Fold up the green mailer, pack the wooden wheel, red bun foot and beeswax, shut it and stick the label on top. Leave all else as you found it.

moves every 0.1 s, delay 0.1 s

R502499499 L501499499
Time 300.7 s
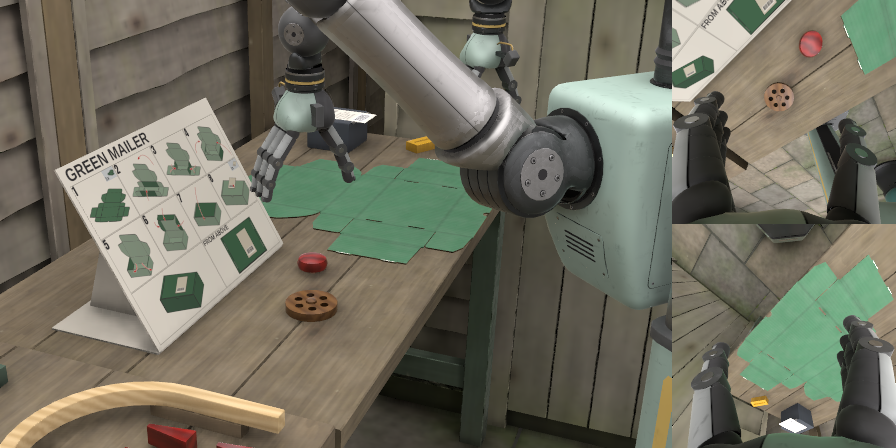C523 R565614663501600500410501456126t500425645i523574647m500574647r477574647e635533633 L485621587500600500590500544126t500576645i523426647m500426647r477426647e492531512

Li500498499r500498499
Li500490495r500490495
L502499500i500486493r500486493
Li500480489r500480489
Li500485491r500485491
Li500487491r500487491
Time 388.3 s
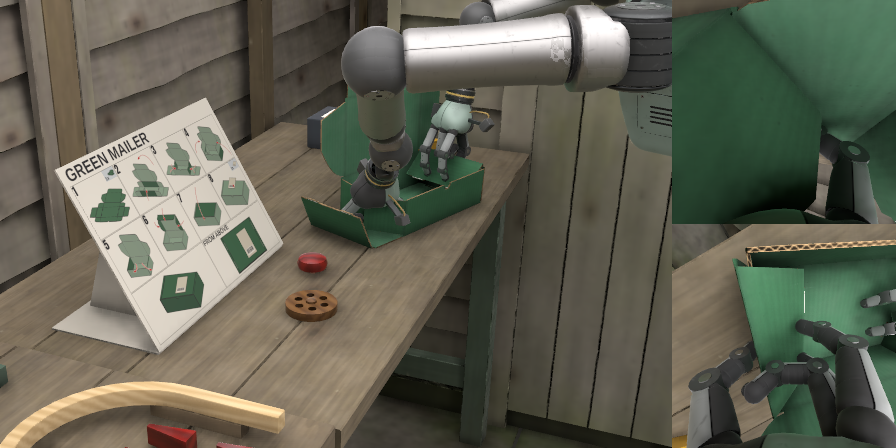C523 R553658702483597484433476430000t500464643i523522646m500479590r477522647e634564728 L510669665483580558415518450000t500512629i523415642m500496630r477423645e510569562

R501497499500500499500m500505512r500496497
R501497499i500496501m500503509r500495498
Ri500495500m500498505r500495499
Ri500494498m500493499r500497501
hold
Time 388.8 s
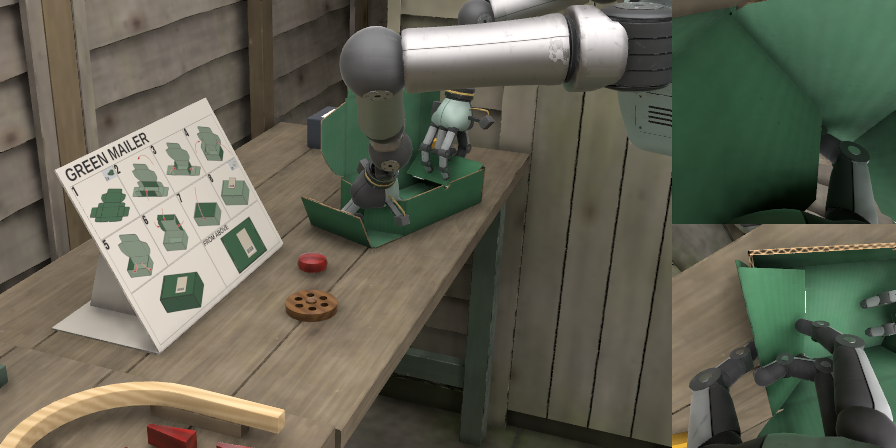C523 R554657702484597484432478430001t500464643i523521648m500482601r477519645e634563728 L510669665483580558415518450000t500512629i523415641m500496630r477423645e510568561

Ri500500498m500496495r500503502
Rt500507501i500503498m500497493r500504501
Rt500515502i500504498m500499493r500505500
Ri500504499r500504499
Ri500500501m500501499r500502498
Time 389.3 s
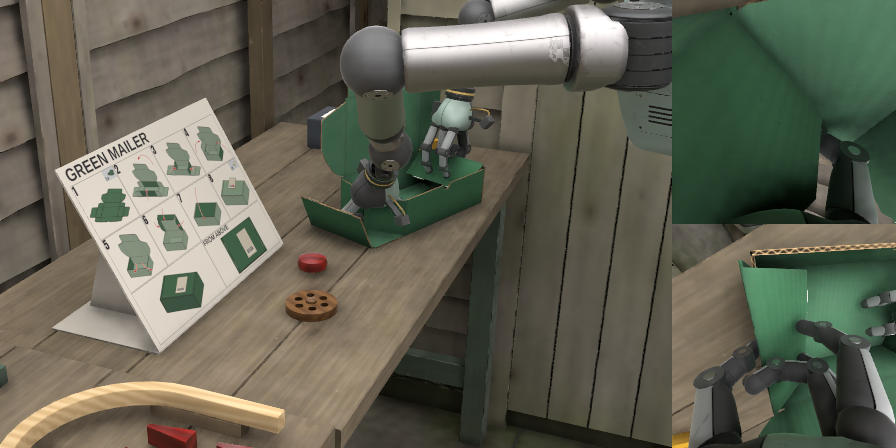C523 R554657703484598484432478430000t500467645i523523645m500477594r477523647e634563728 L510669665483580558415518450000t500512629i523415641m500496630r477423645e510568561

Rt500511499i500498502m500501503r500498497
Ri500493502m500502507r500493497
R498502498i500492502m500502508r500492499
hold
Ri500498498m500499501r500500503
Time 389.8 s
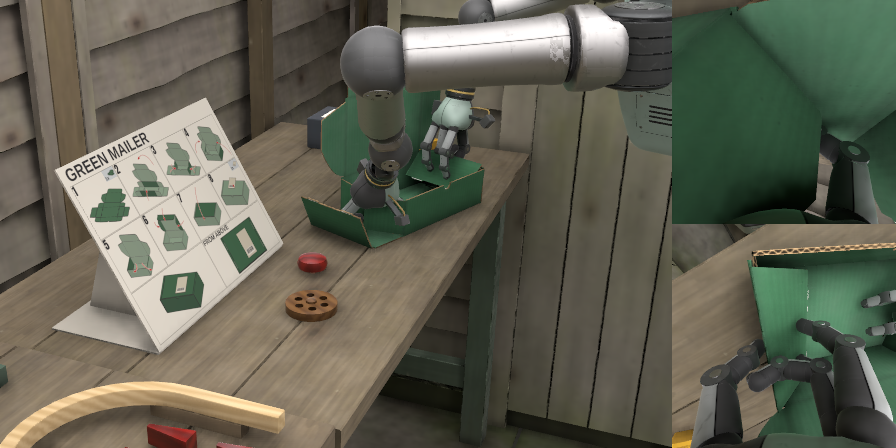C523 R554656703485598485432478430000t500470647i523522649m500479597r477519644e634562728 L510669665483580558415518450000t500512629i523415642m500496630r477423645e510568561

Ri500503498m500497501r500502503
Ri500508498m500496501r500503503
Ri500507498m500496502r500504502
Ri500500499
Ri500496500m500498503r500501499
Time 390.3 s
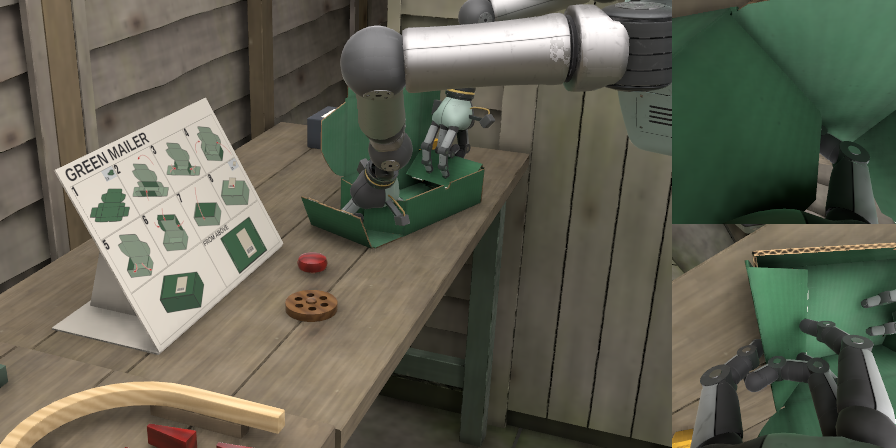C523 R554656703485598485432479430000t500469647i523527646m500476597r477522648e634562728 L510669665483580558415518450000t500512629i523415642m500496630r477423645e510568561

hold
hold
R500499500492500508500
R502495501485500514500i500497500m500504501r500496499
R504496503483500516500i500495500m500506500r500493498
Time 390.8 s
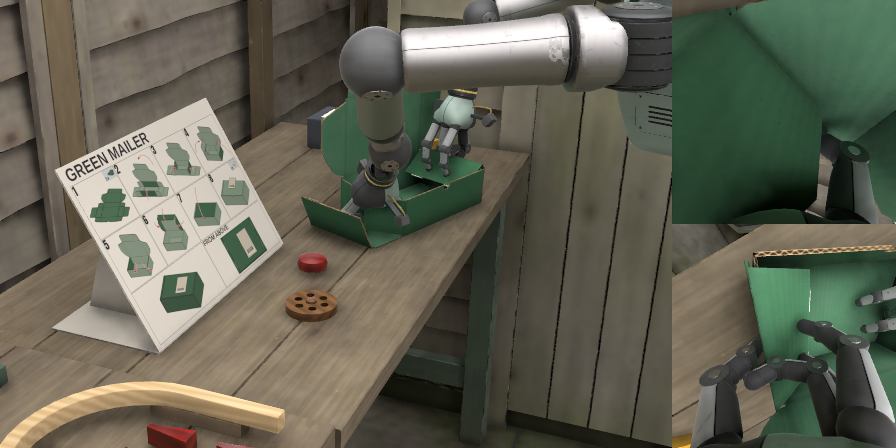C523 R555655703478595478433469432000t500467647i523523647m500476598r477523647e637563729 L510669665483580558415518450000t500512629i523415642m500496630r477423645e510568561

R502498502486500514500i500493499m500506500r500491497
R500504501492500508500i500493499m500504498r500491497
R498510499498499502500m500500497
R497513497502500498500i500497499m500494495r500496499
R497516496504500496500
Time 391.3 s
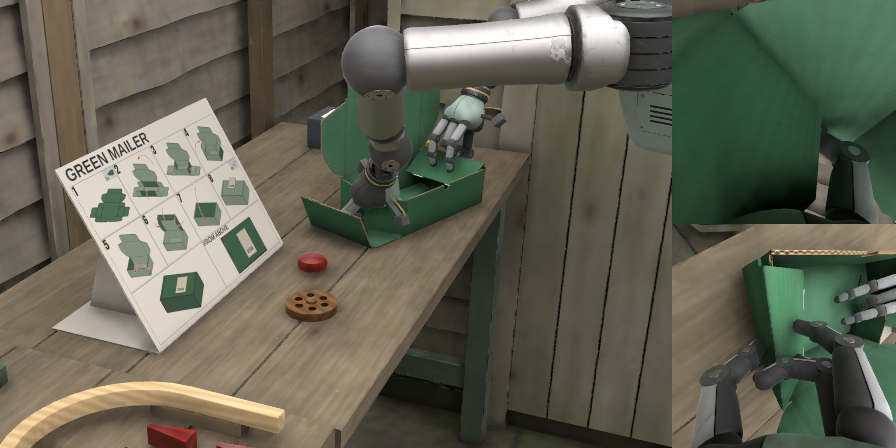C523 R556655704465587465440451437000t500469647i523518647m500484597r477517645e652569734 L510669665483580558415518450000t500512629i523415642m500496630r477423645e510568561

R497519496505500494500i500504500m500493499r500505502
R497521496505500494500i500507501m500493499r500509503
R498521497502500496500i500510501m500493499r500512503
Ri500508501m500494499r500509502
Ri500504501m500494499r500501500
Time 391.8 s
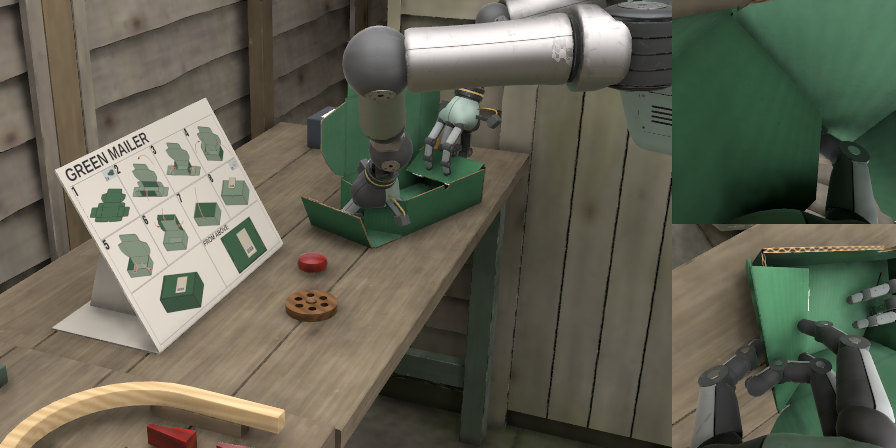C523 R555656703473593474435462434000t500468646i523526647m500479592r477526647e644567732 L510669665483580558415518450000t500512629i523415642m500496630r477423645e510569562

Ri500497500m500494499r500493498
hold
R500517499
R500508499496500502500m500501508r500493499
R500499500494500504500m500503510r500489497e513503504
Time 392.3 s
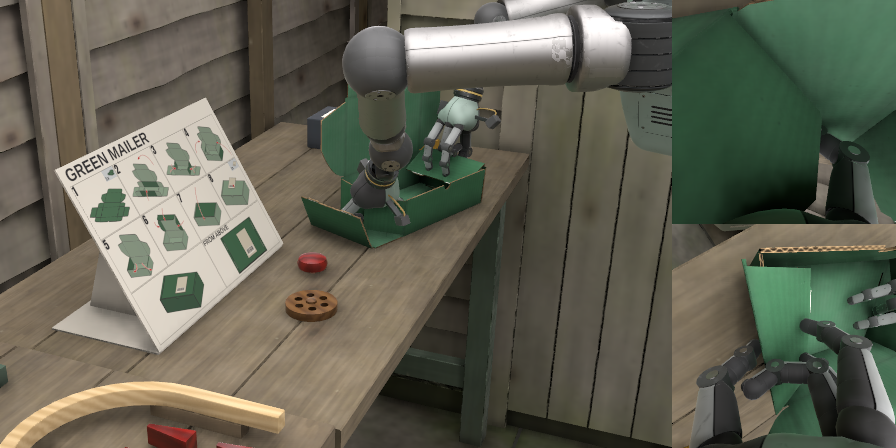C523 R555656703473593474435463433000t500466647i523527647m500477591r477525647e643567732 L510669665483580558415518450000t500512629i523415642m500496630r477423645e510569562

R500493499491499507500m500505512r500485496
R499490498490499509500m500505511r500485496
R498491498492500508500i500499500m500502508
R498494498494500506500m500497501r500496499
R498496498496500504500
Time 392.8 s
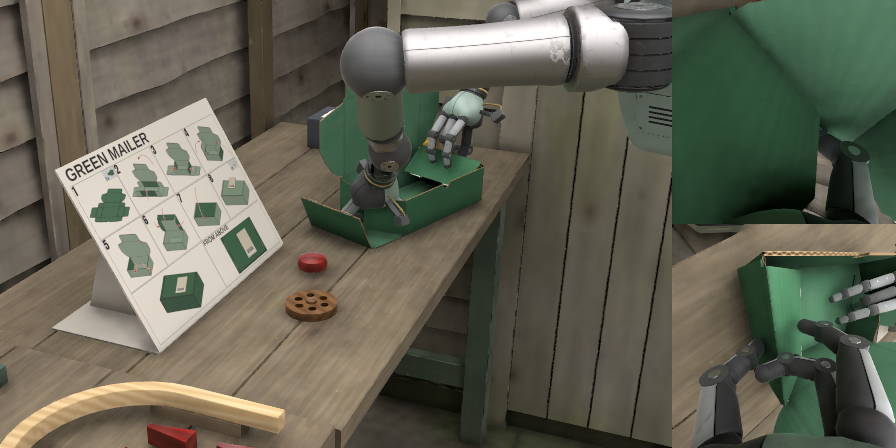C523 R555652703464586463440449438000t500468647i523524647m500483606r477513644e652569734 L510669665483579558415519450000t500512629i523414641m500496630r477423645e510569560

hold
hold
hold
hold
hold
R498505498
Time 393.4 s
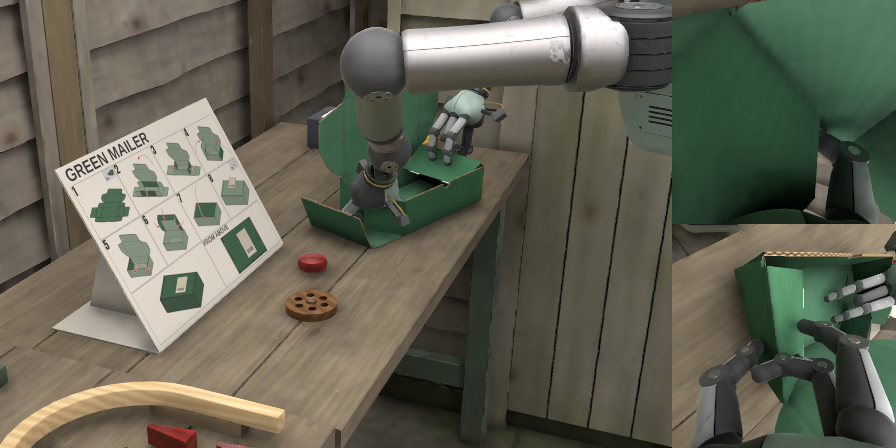C523 R555652703462584461442446440000t500467647i523524647m500480604r477515645e654569734 L510669665483579559415519450000t500512629i523414641m500496630r477423645e510569560

R498510498
R498512498r500508501
R498513497r500513502
R498516497500500499500r500515502
R497519496501500498500r500514502
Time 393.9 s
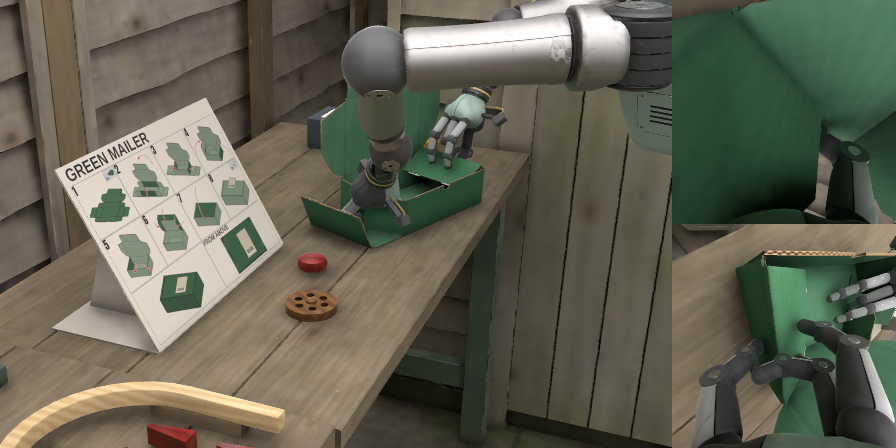C523 R555654703461584461442445440000t500467647i523524647m500480603r477520645e654571734 L511669665483580558415518450000t500512629i523416642m500496630r477423645e510569561

Ri500499500r500501500
Rr500493499
R498518497
hold
hold
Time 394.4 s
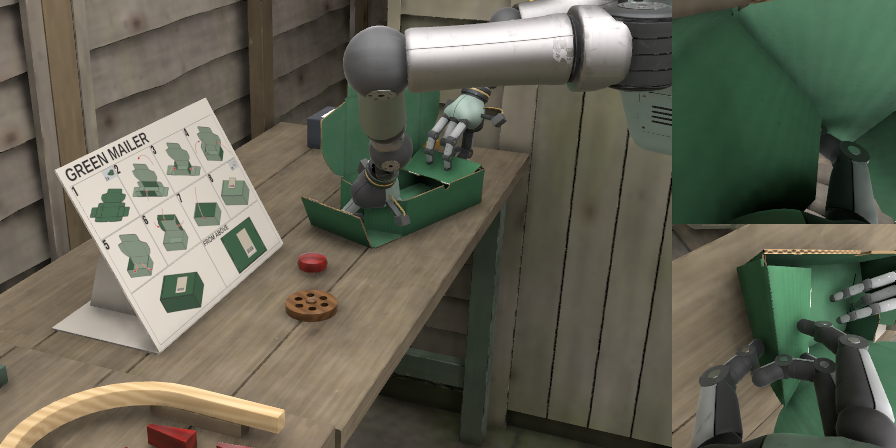C523 R555654703462585463441448439000t500468647i523523647m500481601r477524646e653570734 L511669665483580558415518450000t500512629i523416642m500496630r477423645e510569561

R497519495501500497500
R496520495504500494500
R496521495505499493500e478499494
R496523495506499492500
R497523495507500491500
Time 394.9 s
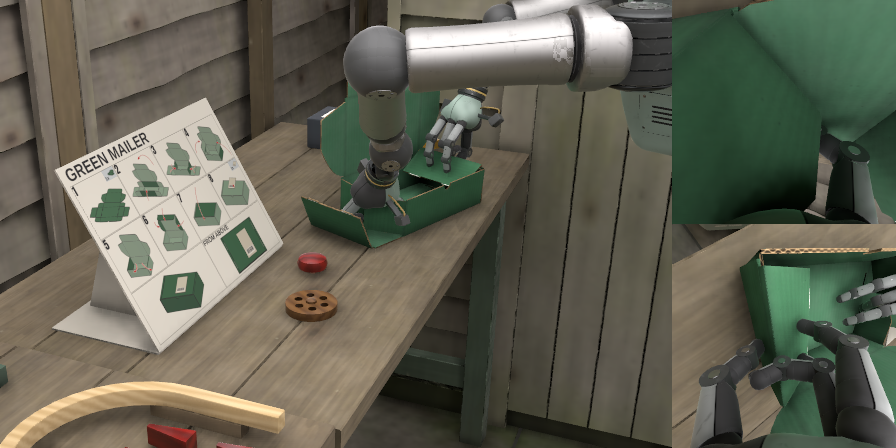C523 R555655703468590469438456435000t500469647i523523647m500480598r477522646e647568733 L511669665483580558415518450000t500512629i523416642m500496630r477423645e510569561

R498523496506500492500
hold
hold
R500521498498500500500
hold
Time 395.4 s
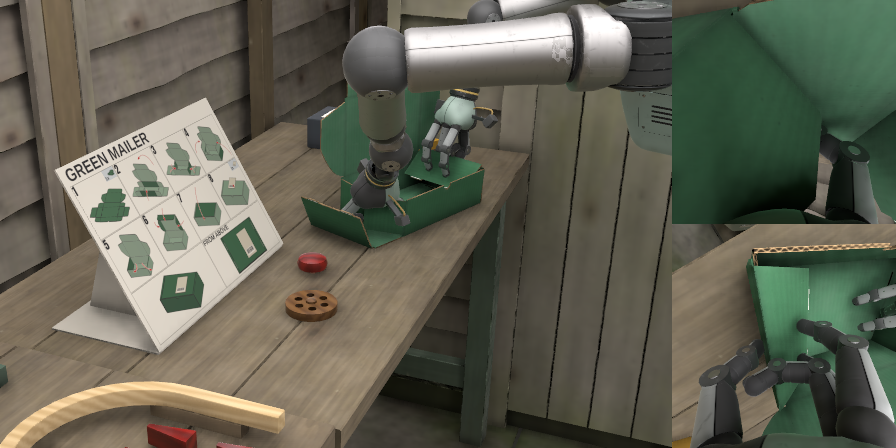C523 R554656703478595479434470432000t500469646i523523647m500477593r477522646e639565730 L510669665482580558415518450000t500512629i523416642m500496630r477423645e510569562

Rt500507498i500491500r500491501
Rt500511496i500487498r500486496
Rt500515495r500484495
Rt500520493r500484493
Rt500524492r500484492
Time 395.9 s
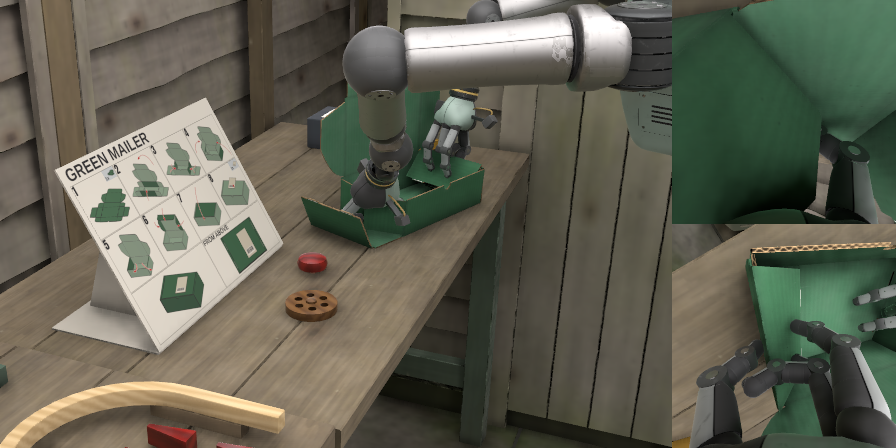C523 R554656702478596480433470432000t500469645i523514646m500477592r477512644e638565730 L510669665482580558415518450000t500512629i523416642m500496630r477423645e510569562

Rt500527492i500497499r500485492
Rt500526493r500485492
hold
hold
Rt500506501r500490498
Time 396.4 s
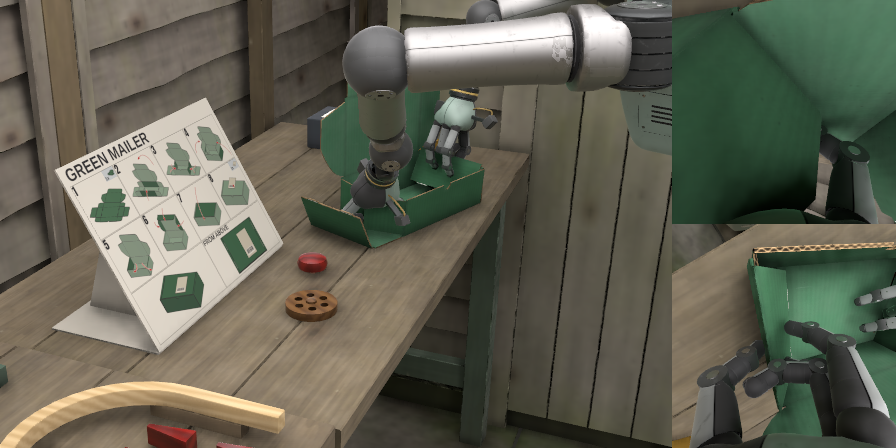C523 R554656703479596480433471431000t500470645i523510645m500478592r477503640e638565730 L510669665482580558415518450000t500512629i523416642m500496630r477423645e510569562

Rt500509500
Rt500513500
Rt500519498r500488495
Rt500524496r500486492
Rt500527493i500490496r500485491
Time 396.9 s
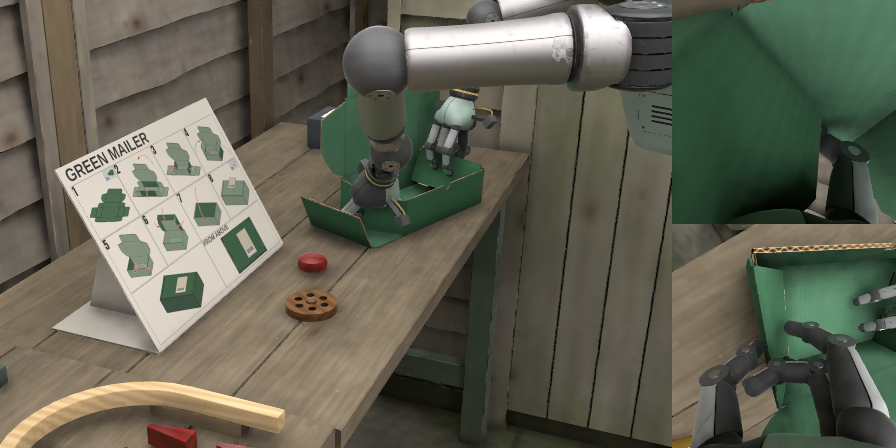C523 R554656703478596480434471431000t500469647i523510645m500478593r477501642e638565730 L510669665482580558415518450000t500512629i523416642m500496630r477423645e510569562

Rt500530489i500488494
Rt500530488
Rt500530488i500492495
Rt500531488i500488493
Rt500531487i500485491
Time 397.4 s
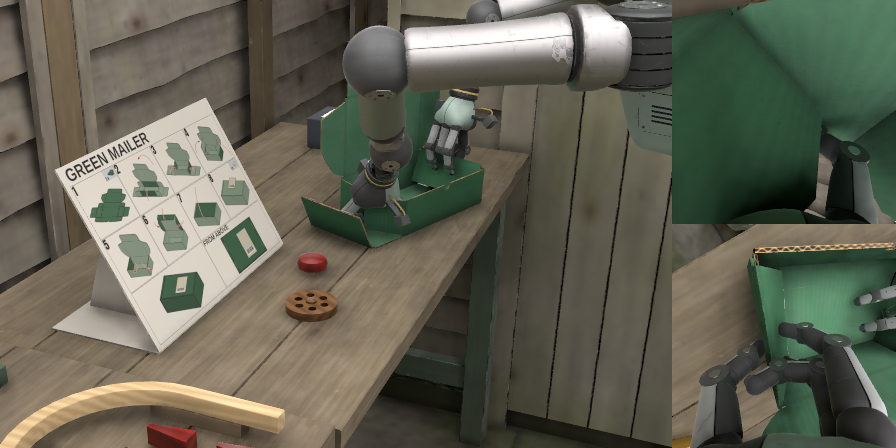C523 R554656703479596480434471431000t500470646i523502641m500478594r477501642e638564730 L510669665483580558415518450000t500512629i523416642m500496630r477423645e510569562

Ri500485491
hold
Rt500505499i500495497r500495496
Rt500509499i500492495r500494495
Rt500514498i500490493r500493494
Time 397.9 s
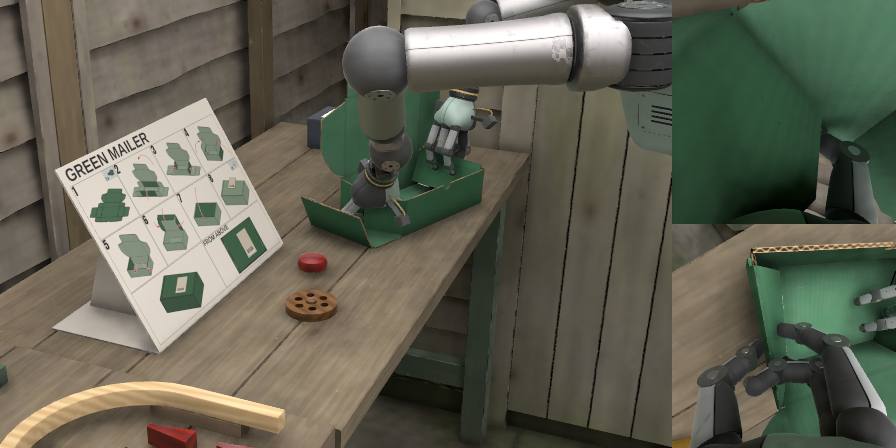C523 R554656702479596480433471431000t500468645i523501641m500478592r477501641e638565730 L510669665482580558415518450000t500512629i523416642m500496630r477423645e510569562

Rt500520497i500488492r500491493
Rt500525495i500486490r500489492
Rt500523496i500486490r500488491
Rt500523497r500486490
Rt500523496
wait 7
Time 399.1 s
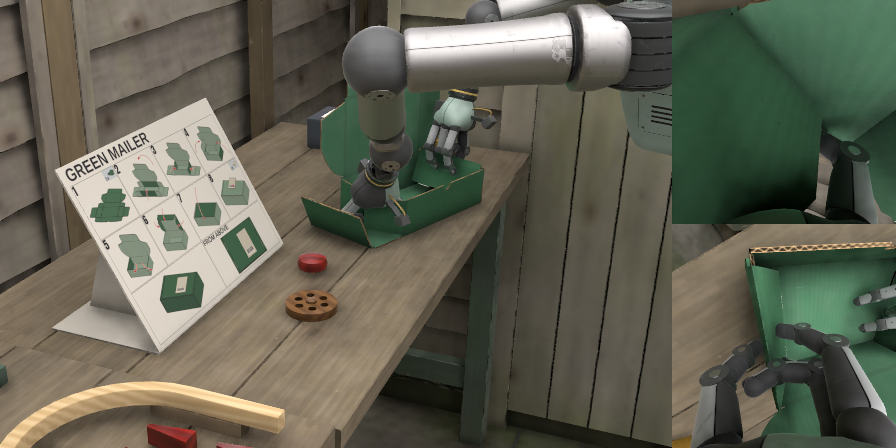C523 R554656702479596480433471431000t500467647i523499639m500477592r477499639e638565730 L510669665482580558415518450000t500512629i523416642m500496630r477423645e510569562

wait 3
R500519498
R499520497
R499520497
R498520496
hold
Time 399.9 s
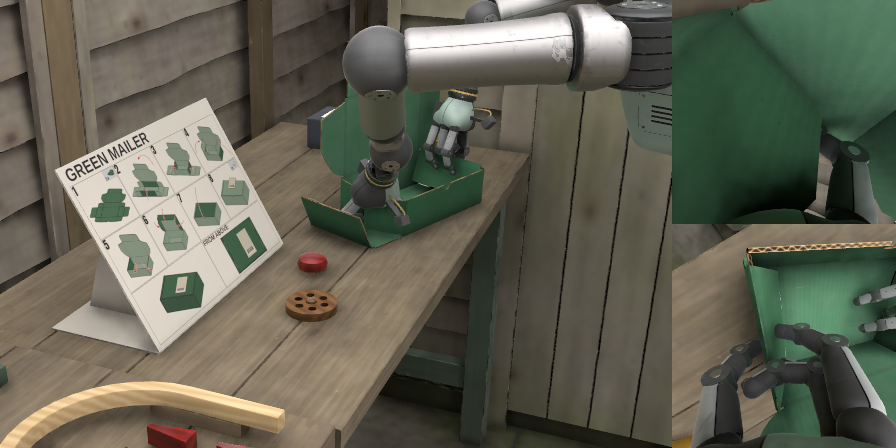C523 R553657702479596481433471431000t500466647i523498639m500477591r477498638e637565729 L510669665483580558415518450000t500512629i523416642m500496630r477423645e510569562

hold
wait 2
Rt500495498i500512507r500512507
Rt500490497i500516507r500516507
Ri500516507r500516507
Rt500494498i500512505r500512505
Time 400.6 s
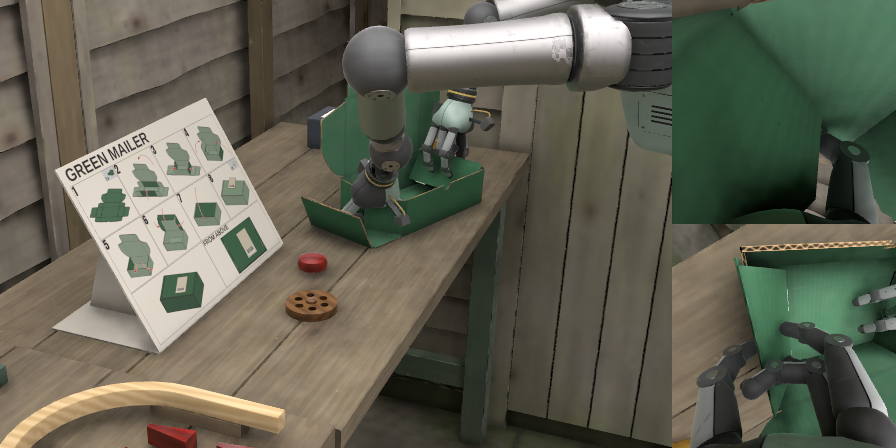C523 R553658701479596480433471431001t500458645i523508644m500477590r477508644e637565729 L510669665483580558415518450000t500512629i523416642m500496630r477423645e510569561

Rt500496498i500504503r500503503
Rt500496497i500497501r500497501
Rt500497497i500491499r500495499
Ri500489498r500493498
Ri500487496r500490496
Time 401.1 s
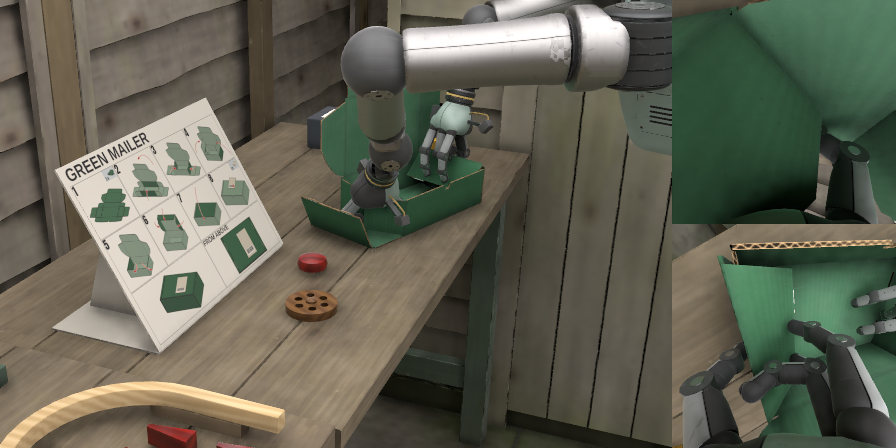C523 R552658701478595479434470431008t500451643i523512648m500477588r477512647e637566729 L510669665482580558415518450000t500512629i523415642m500496630r477423645e510568561

Ri500486494r500490496
Rr500491496
Ri500491495r500494497
Ri500495496r500498499
hold
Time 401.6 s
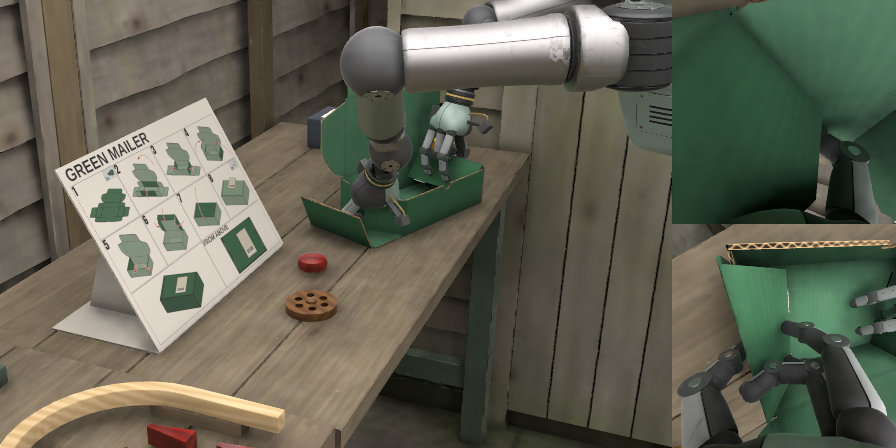C523 R551658700478595479434469432009t500450642i523506645m500477588r477505644e636566729 L510669665482580558415518450000t500512629i523415642m500496630r477423645e510568561

R506511503
R506503503498500500500
R507495504496500502500
R508489505492500507500
R508486507488500511500i500508504r500507503
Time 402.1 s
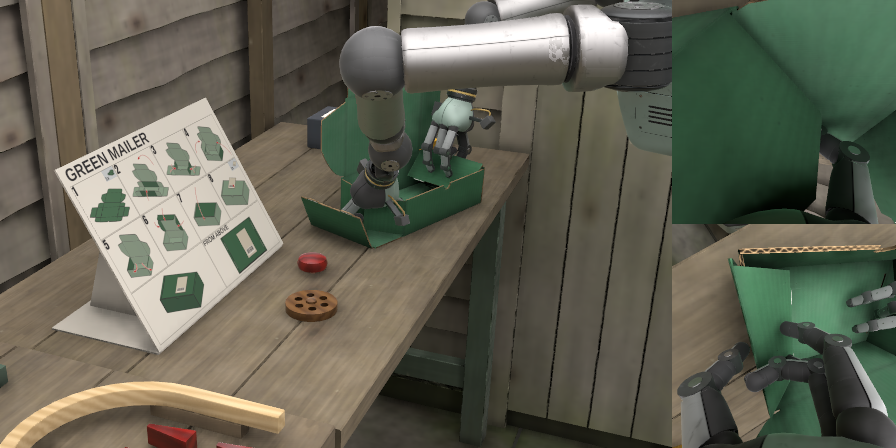C523 R553656701476594475435466432010t500450642i523505643m500478599r477506644e639565730 L510669665483580558415518450000t500512629i523415642m500496630r477423645e510568561

R509488509486500514500i500511505m500500501r500511504
R509493509486500514500i500513505r500513504
R505498506491500508500i500510504r500503501
Ri500504501r500496499
Ri500495498r500494498
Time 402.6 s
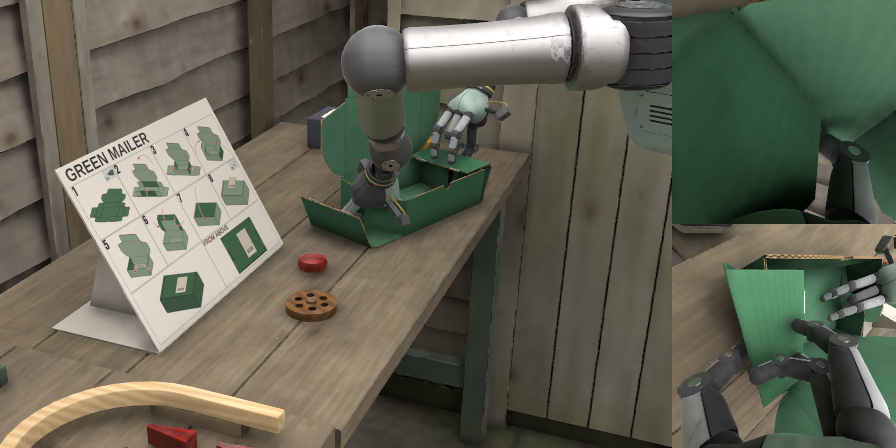C523 R556651704459581457444441442010t500450642i523518650m500478603r477516648e658570735 L511669665483580558415518450000t500512629i523415642m500496630r477423645e510568561

Rt500498499i500492497r500489496
Rt500497497i500492497r500487494
Rt500497496r500485493
R501501500t500519503i500508500r500504498
Rt500516505r500509500
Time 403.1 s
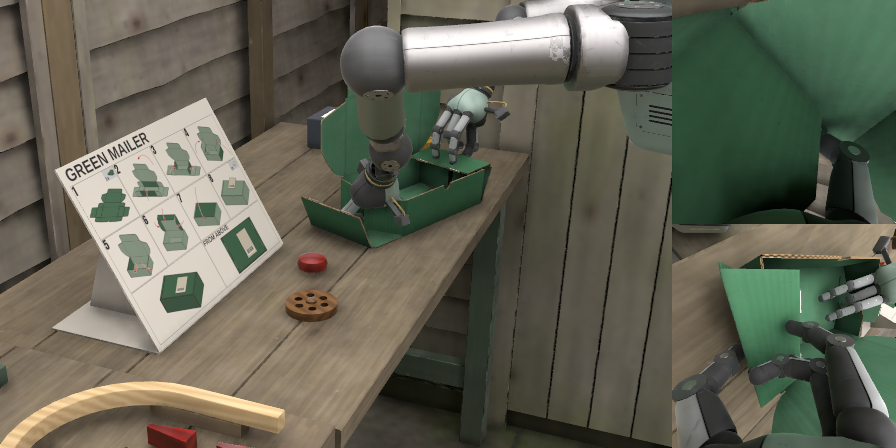C523 R556651704459581457444441442013t500447640i523510646m500478602r477508644e658571735 L510669665483580558415518450000t500512629i523415642m500496630r477423645e510568561

Rt500512506r500511501
Rt500513505r500515503
Rt500514503r500517504
Rt500516502r500506503
Ri500499499r500496500
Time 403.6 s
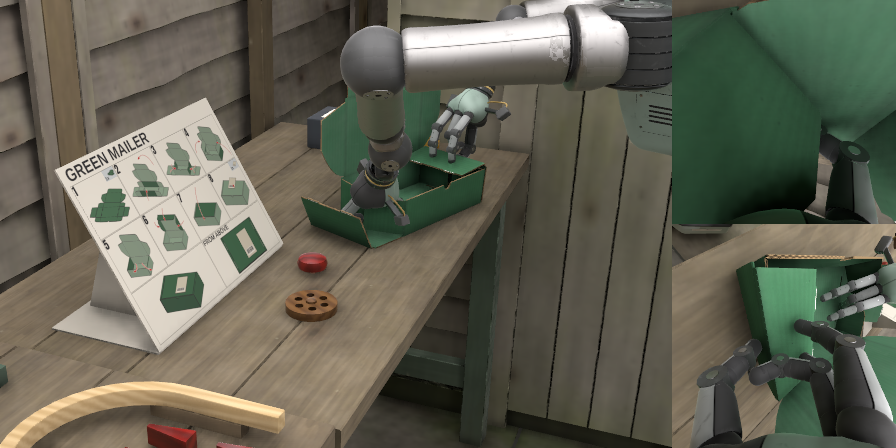C523 R556651704459581457444441442000t500466647i523520647m500478602r477528648e658570735 L510669665483580558415518450000t500512629i523415642m500496630r477423645e510568561

Ri500498499r500491499
Ri500497498
R499500499i500495498
Ri500495498r500496499
Ri500495499r500494498
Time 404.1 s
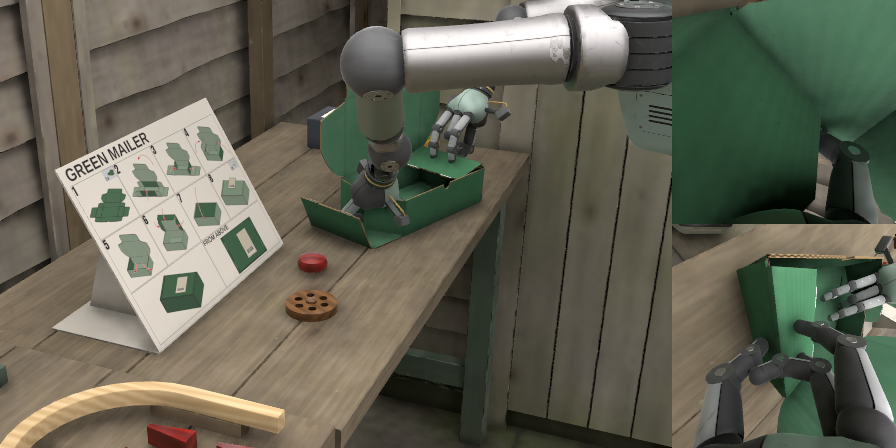C523 R556651704459581457444441442000t500472648i523519646m500478602r477521648e658571735 L510669665483580558415518450000t500512629i523415642m500496630r477423645e510568561

Ri500496500r500493498
hold
hold
hold
hold
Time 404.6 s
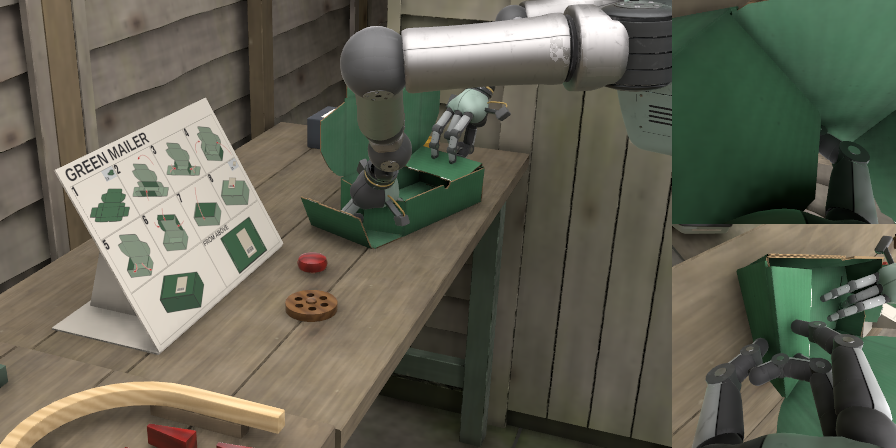C523 R556651704459581457444441442000t500472648i523517646m500478602r477517646e658571735 L510669665483580558415518450000t500512629i523415642m500496630r477423645e510568561

R499506499501500500500
R499512499502500499500
R499515498e492502499
R498516498501500498500i500506501r500506502e491503498
R496514496i500509502r500509502e493506497
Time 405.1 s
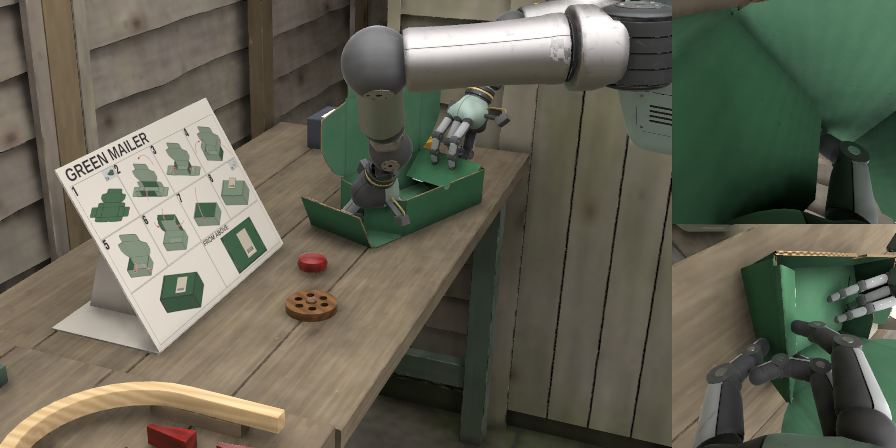C523 R556655704460582459443443441000t500474648i523516646m500478602r477516646e657571735 L510669665483580558415518450000t500512629i523416642m500496630r477423645e510568561

R495514494i500510502r500511503e494507497
R494516492i500507501r500507501
R493518491i500501500r500501500
R494518491500500499500i500493498r500492498
Li500506503
